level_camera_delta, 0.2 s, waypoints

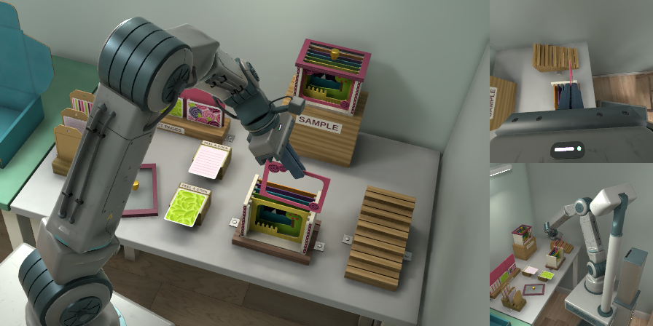R 163 911 882, 59 79 -17, -29 1 -96, 1. Camera 1158, 5 71 70, 100 -7 0

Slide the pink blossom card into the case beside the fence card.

R482507500500500501499
